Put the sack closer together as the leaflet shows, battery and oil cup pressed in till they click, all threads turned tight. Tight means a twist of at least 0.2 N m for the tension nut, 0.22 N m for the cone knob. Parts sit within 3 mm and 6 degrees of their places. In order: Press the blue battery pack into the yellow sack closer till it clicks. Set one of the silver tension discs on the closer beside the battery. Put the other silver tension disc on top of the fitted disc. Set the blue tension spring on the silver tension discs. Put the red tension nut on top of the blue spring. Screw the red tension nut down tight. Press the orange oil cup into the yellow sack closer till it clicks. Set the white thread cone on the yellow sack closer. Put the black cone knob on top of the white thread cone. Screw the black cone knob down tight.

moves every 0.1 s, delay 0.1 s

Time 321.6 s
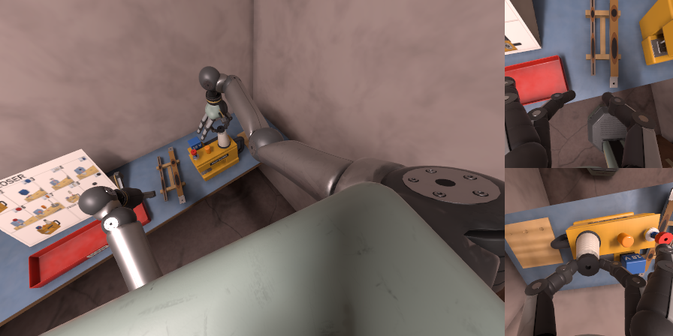C558 R461644394500600499411499455028t500475644i523596634m500521646r477596635e509594327 L389662315487592538595501532040t500530645i523398629m500472646r477397629e448637224

R502499498500544500500i500493504
R502499498500544500500i500493504m500477491
R501498498500544500500t500513496i500493504m500478491r500496502
R501499498500544500500i500493504r500496503
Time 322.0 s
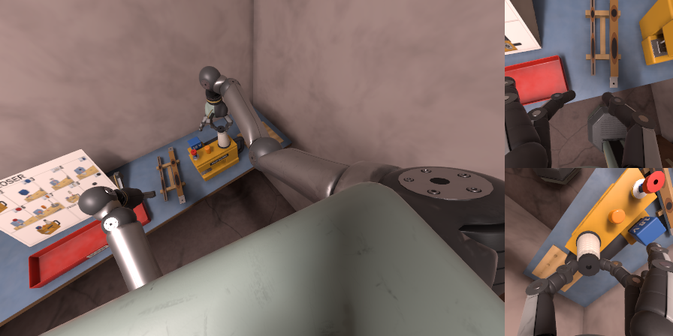C558 R461644394499600499402500522028t500476644i523588640m500521646r477589640e509599324 L389662315487591538595501532040t500530645i523398629m500472646r477397629e448637224

R502499498501544500500i500493504m500477491r500495503
R502498498501544500500
R501498498500545500500m500478491r500500499
R501499499500544500500r500500499
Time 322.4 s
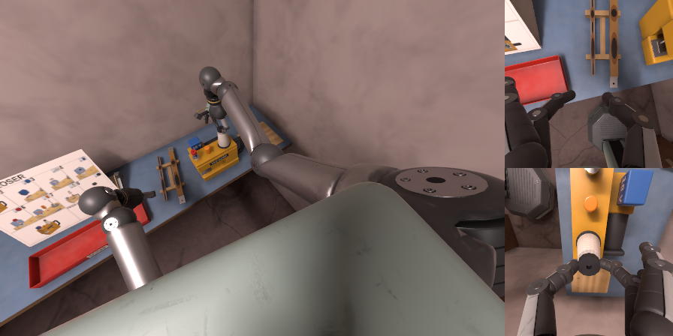C558 R461644394499600500438499578028t500476644i523580644m500522646r477584643e510603321 L389662315487591538595501532040t500530645i523398629m500472646r477397629e448637224

R501498498500544500500r500498501
R501498498500544500500m500477491r500495503
R501498499500539500500
R501498499500531500500
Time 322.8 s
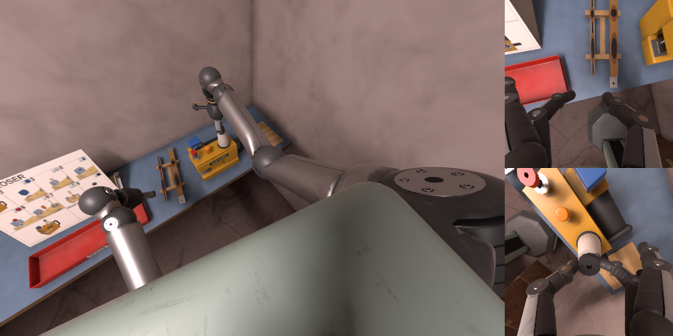C558 R461644394499600500501500600028t500477644i523579645m500522646r477582643e511605321 L389662315487592538595501532040t500530645i523398629m500472646r477397629e448637224

R501498498500527500500
R501498499500526500500
R501498499500527500500
R501498499500527500500
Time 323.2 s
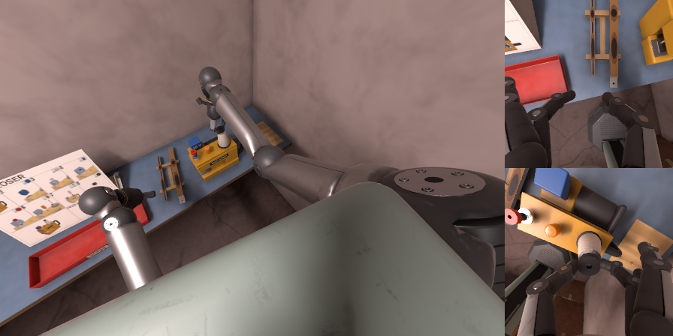C558 R461644394499600500544500590028t500477644i523579645m500522646r477579645e512605321 L389662315487592538595501532040t500530645i523398629m500472646r477397629e448637224

R501498499500526500500
R501498498500526500500
R501498499500526500500
R501498499500526500500
